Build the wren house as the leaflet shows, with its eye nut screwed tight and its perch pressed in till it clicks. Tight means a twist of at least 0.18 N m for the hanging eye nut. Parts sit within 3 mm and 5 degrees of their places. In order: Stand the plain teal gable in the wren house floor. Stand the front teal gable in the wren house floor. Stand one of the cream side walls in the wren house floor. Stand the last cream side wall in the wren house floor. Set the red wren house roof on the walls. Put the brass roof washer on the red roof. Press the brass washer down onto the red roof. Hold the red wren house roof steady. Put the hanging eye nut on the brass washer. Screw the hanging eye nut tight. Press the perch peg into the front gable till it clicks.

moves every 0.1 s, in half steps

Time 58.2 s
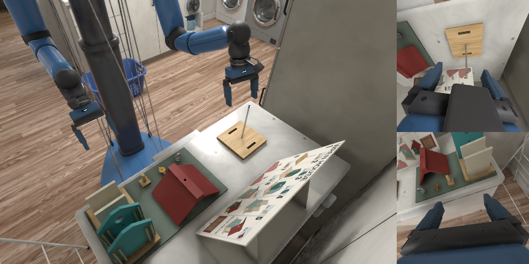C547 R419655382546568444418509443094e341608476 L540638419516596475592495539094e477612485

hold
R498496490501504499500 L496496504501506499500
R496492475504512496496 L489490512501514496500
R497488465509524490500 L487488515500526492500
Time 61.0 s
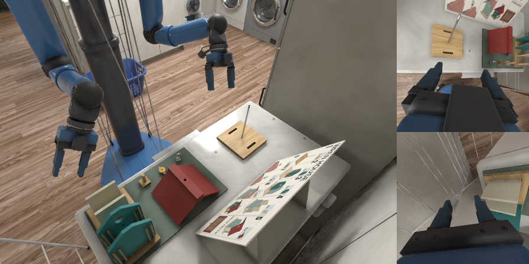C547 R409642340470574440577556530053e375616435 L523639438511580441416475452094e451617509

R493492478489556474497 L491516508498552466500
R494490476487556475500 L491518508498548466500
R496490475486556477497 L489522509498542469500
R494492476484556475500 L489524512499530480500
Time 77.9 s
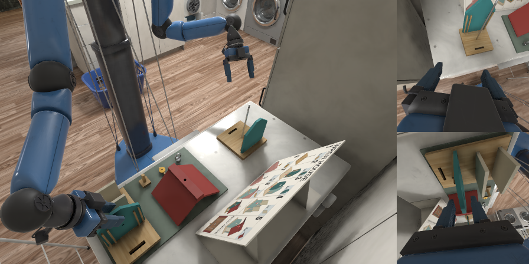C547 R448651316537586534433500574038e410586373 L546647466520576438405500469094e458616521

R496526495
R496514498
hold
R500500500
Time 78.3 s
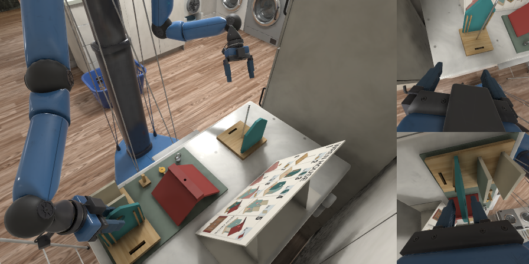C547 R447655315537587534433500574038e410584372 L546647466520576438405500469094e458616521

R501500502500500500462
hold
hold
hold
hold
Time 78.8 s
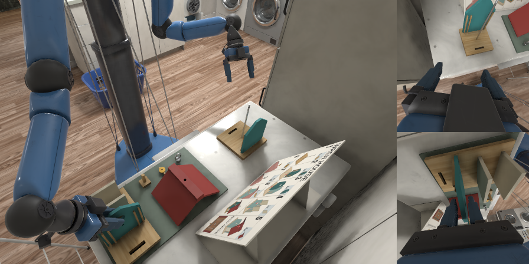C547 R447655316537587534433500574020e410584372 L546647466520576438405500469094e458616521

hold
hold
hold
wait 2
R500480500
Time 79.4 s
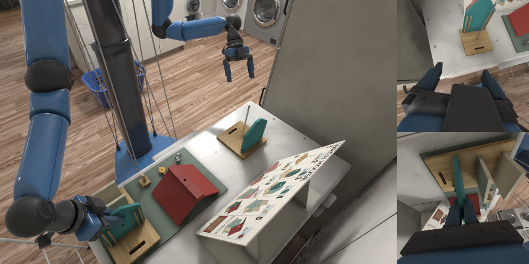C547 R447655316537587534433500574013e410584372 L546647466520576438405500469094e458616521

R500460500499500498500
R505438504496500498500
R517422509491500494500
R543418523483500491500
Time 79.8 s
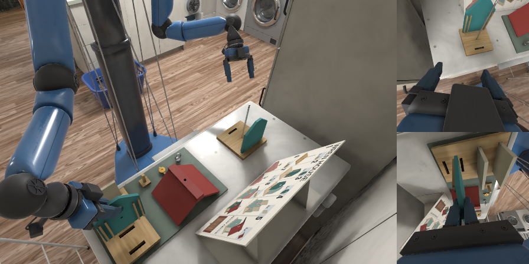C547 R450640317540587528433507574013e410590377 L546647466520576439405500469094e458616521

R567426539479500489500
R586436553483498488500
R597448562492498489500
R602466571498500491500
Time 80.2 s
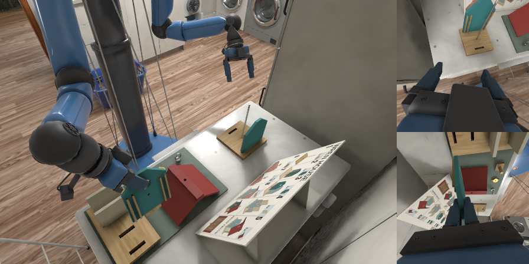C547 R470627329546587518434520573013e414598388 L546647466520576438405500469094e458616521

R598484579502500493500
R589498588504498492500
R583506595505498494500
R576512600504500495500
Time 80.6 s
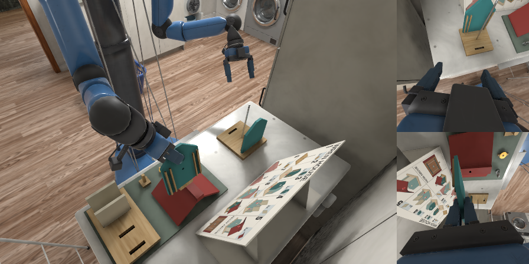C547 R490627349550584521435521573013e420603399 L546647466520576439405500469094e458616521

R571512604504500495500
R564512610505498496500
R558512612506498495500
R552512614506500495500
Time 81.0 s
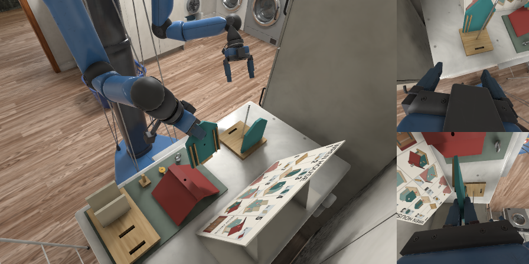C547 R504630373552582524435520573013e422609412 L546647466520576439405500469094e458616521

R546512616505500496500
R544514617507498500500
R544518617511498504500
R549528611511500514500
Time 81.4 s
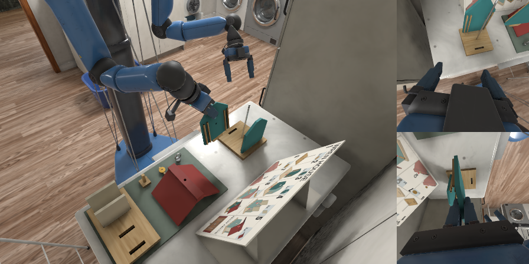C547 R514634399550582529434514574013e421612423 L546647466520576439405500469094e458616521

R556540603511500524500
R560544585510500523500
R561546564506500515500
R559544548
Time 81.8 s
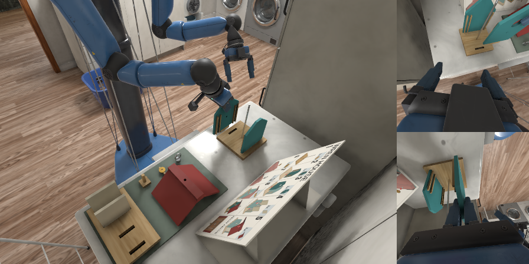C547 R528644417538586534433500574013e431609426 L546647466520576439405500469094e458616521

R556542540501500502500
R544536532
R531524521
R517512509
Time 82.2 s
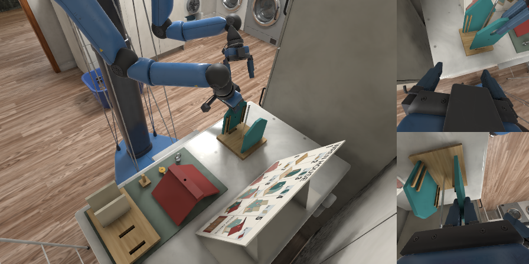C547 R537651424537586534433500574013e438605427 L546647466520576439405500469094e458616521

hold
hold
hold
hold
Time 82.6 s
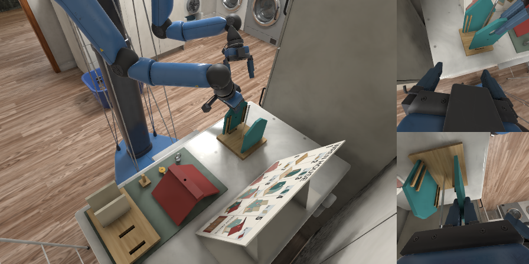C547 R537652423537586534433500574013e439605427 L546647466520576438405500469094e458616521

R500502500
R500506500497500500500
R500508500
R500508500
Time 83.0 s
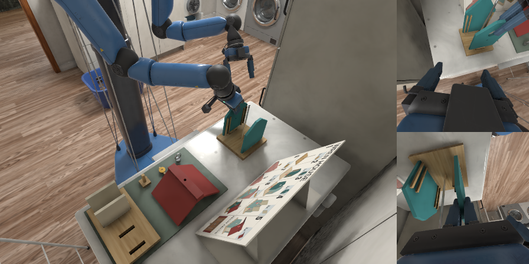C547 R537653423537587533433501574013e439605427 L546647466520576438405500469094e458616521

R500508500
R500510500
R500510500
R500510500
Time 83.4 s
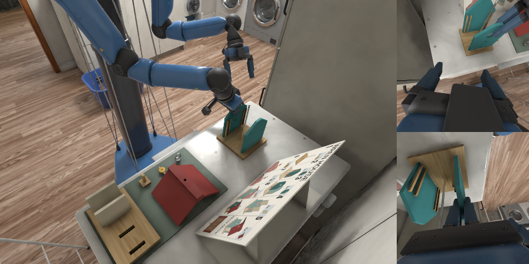C547 R537656423537587533433501574013e439605427 L546647466520576438405500469094e458616521

R500508500
R500508500
R500508500
hold
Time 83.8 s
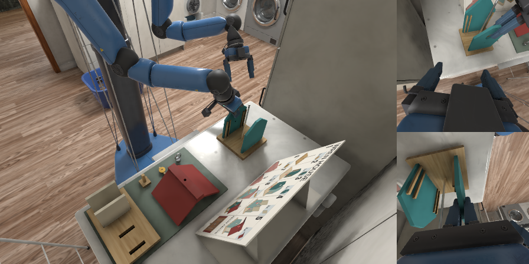C547 R537657423538587533433501574013e439605427 L546647466520576438405500469094e458616521

hold
R500502500500500500519
hold
hold
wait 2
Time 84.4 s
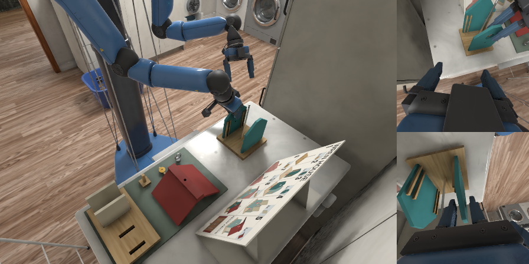C547 R537658423537587533433501574032e439605427 L546647466520576438405500469094e458616521

hold
R496492498
R490476493
R479460483
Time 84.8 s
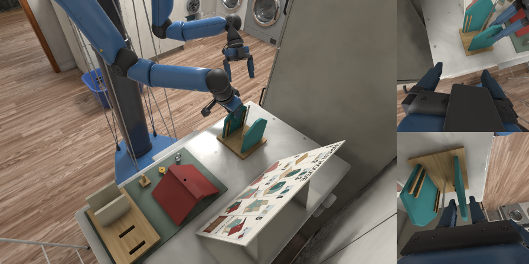C547 R536655423538587533433501574032e438606427 L546647466520576438405500469094e458616521

R466446468499500498500
R449446453494502495500
R427466437482506489500
R415486424469508486500
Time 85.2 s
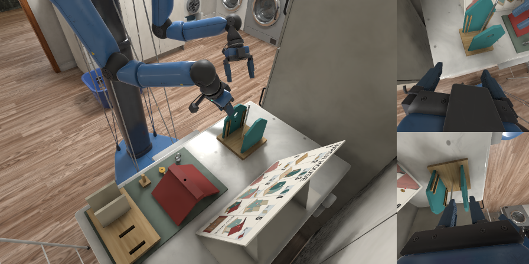C547 R525645412542587526435509576032e427610427 L546647466520576438405500469094e458616521

R410496418459510486500
R406500416451512492500
R405504414448514502500
R403504413450514510503
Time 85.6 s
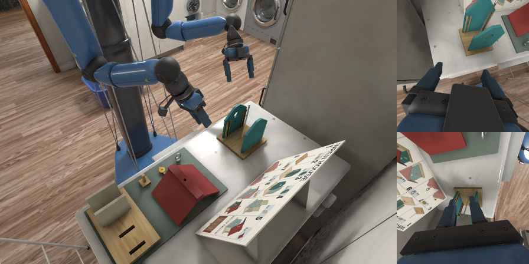C547 R504645394548587491443538572032e408616434 L546647466520576438405500469094e458616521

R402504414454512522500
R399504416459512531500
R397502417463514538500
R393502418473514543500
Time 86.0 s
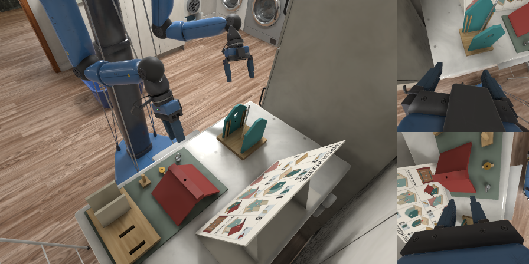C547 R481645376527588461440547564035e400617438 L546647466520576438405500469094e458616521

R392502421482512549500
R392502424492512552500
R392502427503512550500
R393504428512512549500
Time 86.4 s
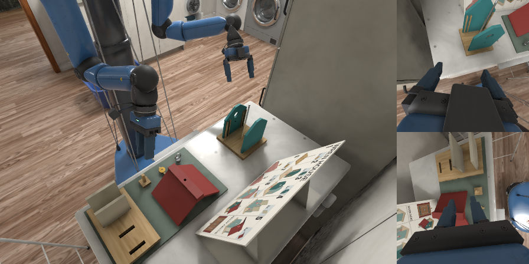C547 R457646359490589455431527567035e404616434 L546647466520576438405500469094e458616521

R395506431517512542500
R403510435519510531500
R419522443513506520500
R438530454506502511500
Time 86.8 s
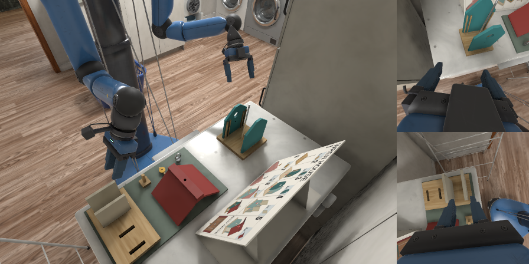C547 R437649345467589468433502574035e408615426 L546647466520576438405500469094e458616521

R461530472502500503500
R481524485
hold
hold
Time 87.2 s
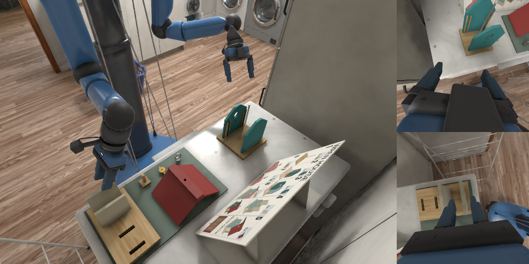C547 R431654341466589469433500574035e407615425 L546647466520576438405500469094e458616521

R500500500
hold
R498504497
R494516495
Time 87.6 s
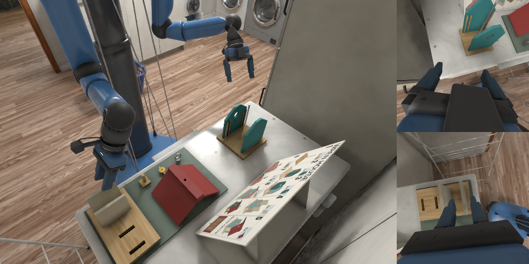C547 R431654341465588469433500574035e407615425 L546647466520576438405500469094e458616521

R488526491500502500500
R486532488
R486534488
R490530490
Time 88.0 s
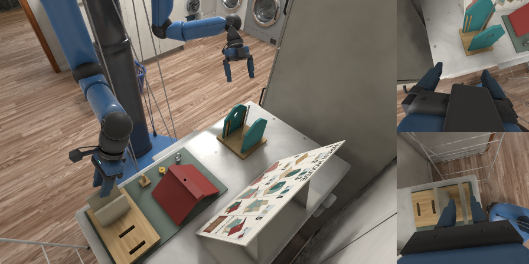C547 R428661338465588469433500575035e406615424 L546647466520576438405500469094e458616521

R492520493
hold
hold
R500500500500500500465
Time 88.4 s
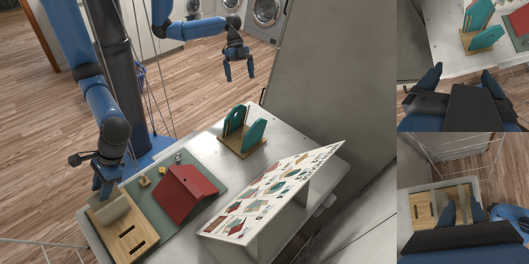C547 R427664338465588469433500575035e406615424 L546647466520576438405500469094e458616521

R500500500
hold
hold
hold
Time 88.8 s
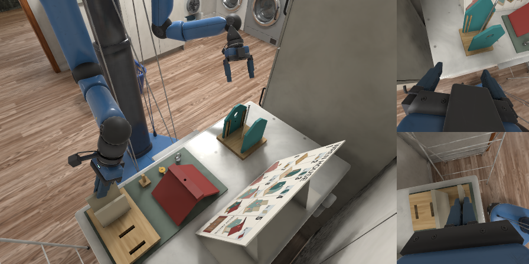C547 R427663338465588469433500575009e406615424 L546647466520576438405500469094e458616521

hold
hold
hold
R500484500
R500462500
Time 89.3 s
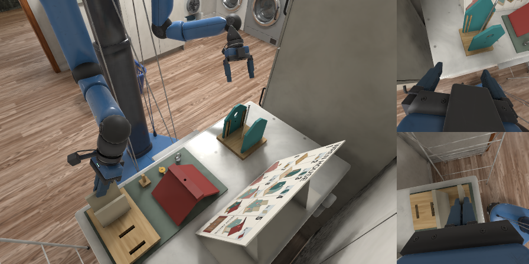C547 R427661338465588469433500575008e406615424 L546647466520576438405500469094e458616521

R504436502
R513420510496500498500
R536414528486500495500
R559418545478496491500
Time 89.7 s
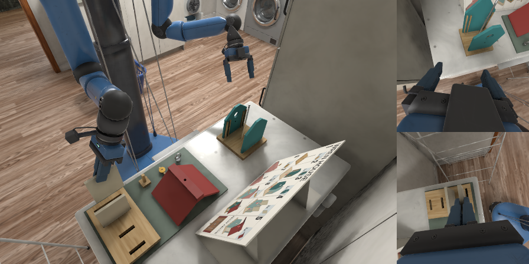C547 R433644342468587462433508574008e407615425 L546647466520576439405500469094e458616521

R580430555479486489500
R592444561482476489500
R600456562488464494500
R606466563496456498500
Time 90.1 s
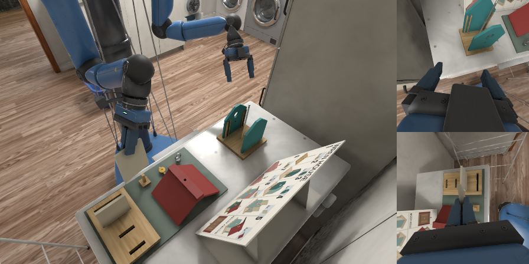C547 R454632355483583447419520556008e406616432 L546647466520576438405500469094e458616521

R608472563498454501500
R611474564498452501500
R610472565498452501500
R611472566498452501500
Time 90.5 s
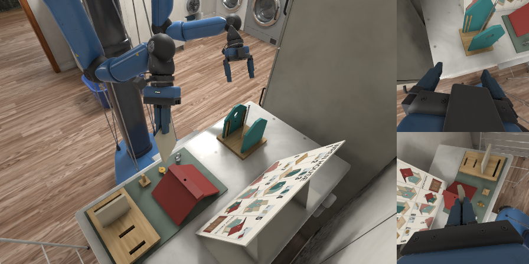C547 R478625369502582443405519524008e412615432 L546647466520576439405500469094e458616521

R611472566498452501500
R611472566498452501500
R609472568497452502500
R609472568496452501500
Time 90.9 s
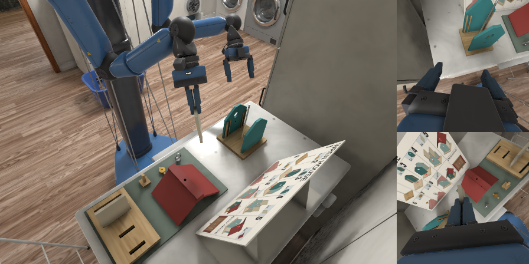C547 R502619384521581445402517488008e422613433 L546647466520576439405500469094e458616521

R611472566496452501500
R610470569497452502500
R609472570498452504500
R609476570499452508500
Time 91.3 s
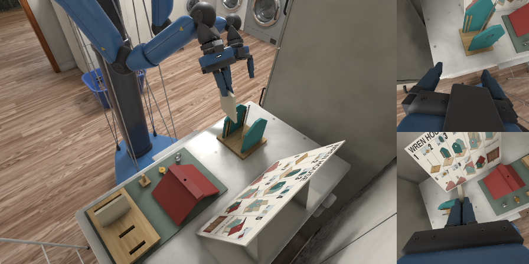C547 R526613399536581454412513454008e435608435 L546647466520576439405500469094e458616521

R606482573501456517500
R601488574504462525500
R590494569504476522500
R581502564505488516500
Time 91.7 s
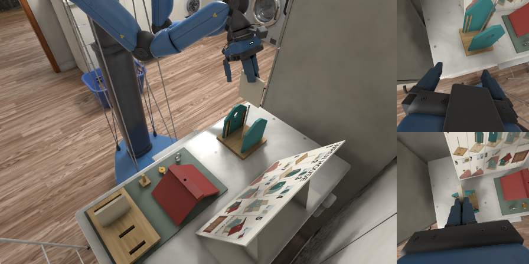C547 R548611414532587464424501435008e454596438 L546647466520576439405500469094e458616521

R566522553503494508500
R550542540
R527564522
R509574508
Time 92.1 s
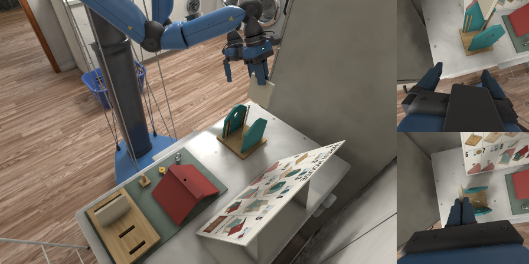C547 R557622421531588465425500434008e462589441 L546647466520576438405500469094e458616521

R501564502
R499544498
R500522500
R500506500
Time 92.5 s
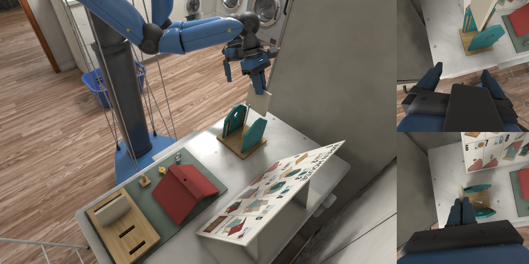C547 R557630421531588465425500434008e460591441 L546647466520576439405500469094e458616521

hold
hold
hold
R500504500
R500508500500500503500
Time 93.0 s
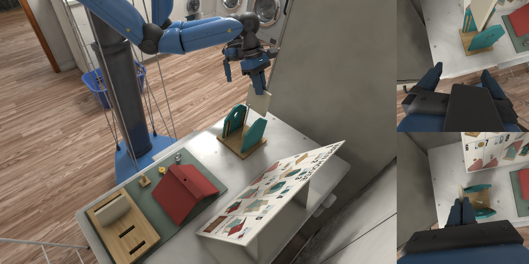C547 R557630421531588465425500434008e460591441 L546647466520576438405500469094e458616521

R498510501
R498508501
R498508501
R500508500
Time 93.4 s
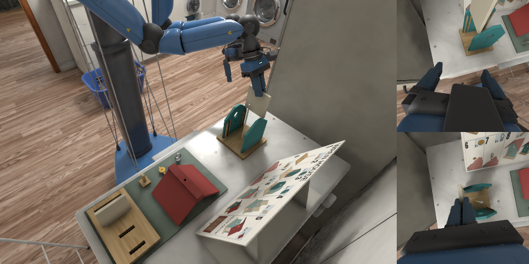C547 R557632421530589465425499434008e460591441 L546647466520576438405500469094e458616521

R499510498
R499508498
R500508500
R501510502
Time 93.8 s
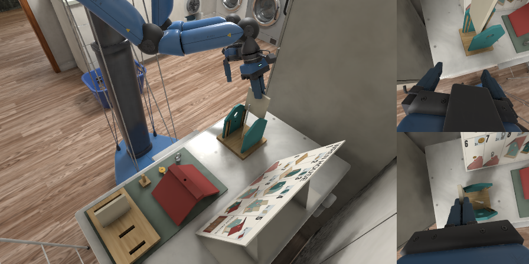C547 R557635421530589465425499434008e460591441 L546647466520576438405500469094e458616521

R500510500
R498508501
R498508501
R500508500
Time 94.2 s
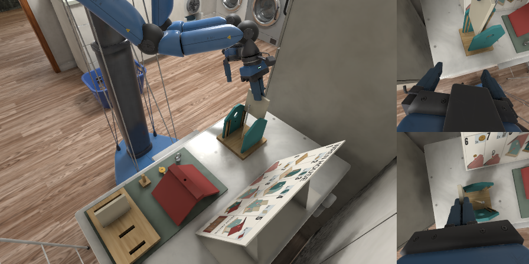C547 R557637421530589465425499434008e459591441 L546647466520576438405500469094e458616521

R500510500
R500510500
R497508500
R497508500
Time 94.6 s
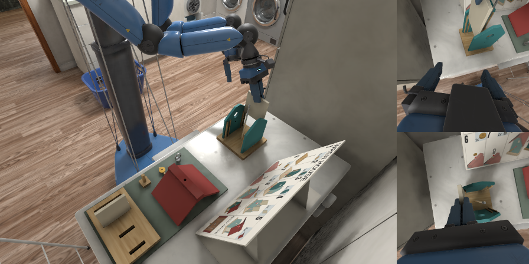C547 R557639421530589465425499434008e459591441 L546647466520576438405500469094e458616521

R500504500
hold
hold
hold
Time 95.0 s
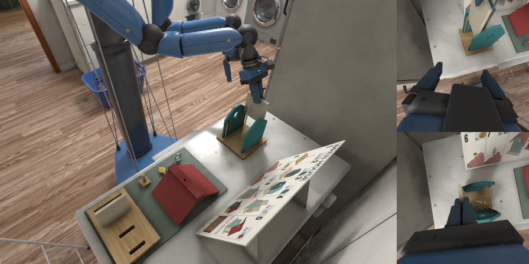C547 R557640421530589465425499434008e459591441 L546647466520576438405500469094e458616521

R500518500
R498536501
R497546500
R500550500
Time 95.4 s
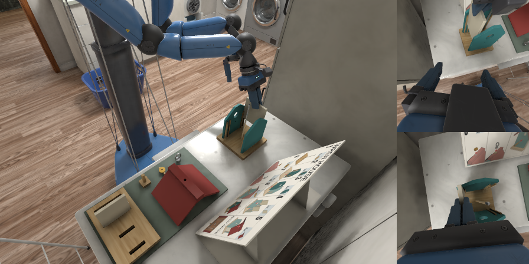C547 R557648421530589465425499434008e459592441 L546647466520576438405500469094e458616521

R500554500
R500552500
R500544500
R501534502500500497500
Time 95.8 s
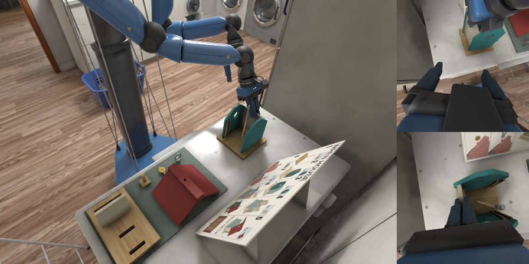C547 R557659421530589465425499434008e461590441 L546647466520576438405500469094e458616521

R498524501
R498514501
R498506501
hold
R500502500
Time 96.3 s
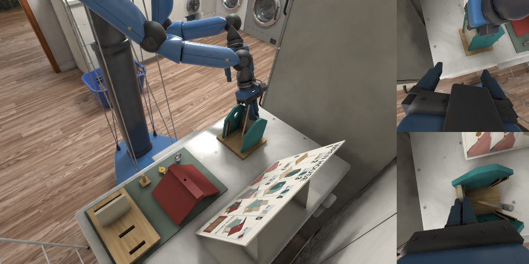C547 R557662421531588465425500434008e461589441 L546647466520576438405500469094e458616521

hold
hold
R500500500
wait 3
R500500500500500500514
hold
hold
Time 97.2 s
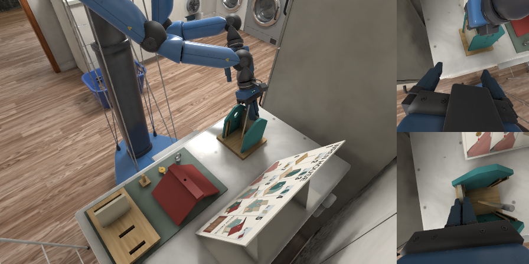C547 R557662421531588465425500434008e461589441 L546647466520576438405500469094e458616521

hold
hold
hold
R500498500
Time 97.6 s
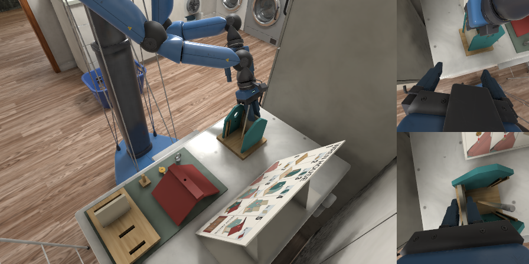C547 R557662421531588465425500434022e461589441 L546647466520576438405500469094e458616521

R495484506
R487466512
R470450510
R452438499500502500500
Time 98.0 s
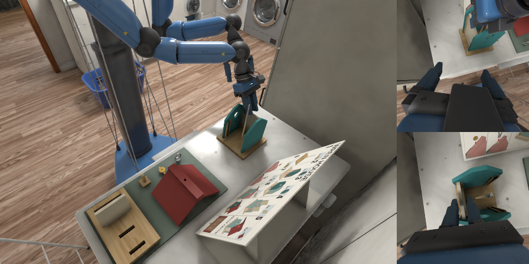C547 R552653423531588465425500434022e456595442 L546647466520576438405500469094e458616521

R430450470500512500500
R413476435500524500503
R405494414500534500500
R403498408500544500504
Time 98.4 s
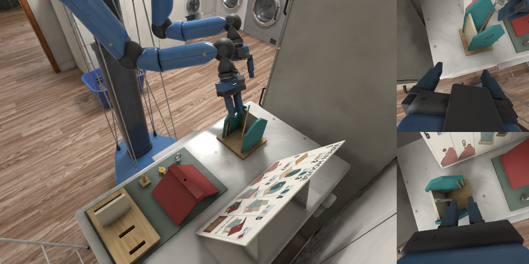C547 R533648409524588460413501450026e441605438 L546647466520576438405500469094e458616521

R401500409500548503500
R402500411500548503500
R402498411498548501500
R401498412498548501503
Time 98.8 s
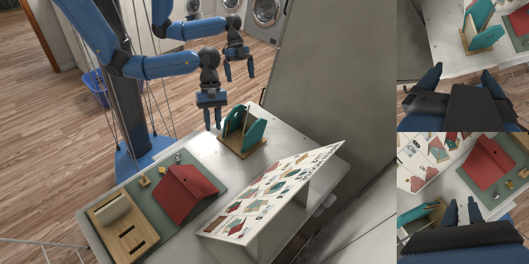C547 R511647390508589454401501484029e431610434 L546647466520576438405500469094e458616521

R401498412498548501500
R401498412498548501500
R401498412498548501500
R402500414498548501504
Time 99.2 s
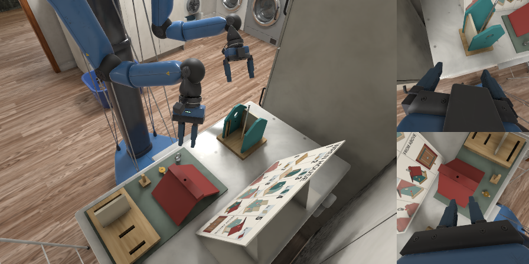C547 R489647371491588454402501520033e423612429 L546647466520576438405500469094e458616521

R402498414500548500500
R400498415501548502500
R400498415500548503500
R403498415498546501500
